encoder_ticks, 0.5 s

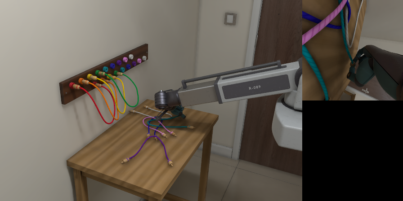R joints -4 70 151 -53 -94 49, 575 -127 25, -67 -39 -63, 54 -84 -7, 0, tips 17 36 104, 20 60 104, 7 32 79, -8 30 72, -16 30 62. Torso joints 703. Base. Camera 150 1295 784, 36 -83 -42, -91 -40 1
2007,2847,151,1444,983,2607,0,17,36,104,20,60,104,7,32,79,-8,30,72,-16,30,62,703,0,0,2048

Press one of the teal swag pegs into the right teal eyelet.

1992,2974,74,1387,1069,2423,0,20,47,97,21,49,96,7,32,72,-8,28,66,-16,30,58,703,0,0,2048
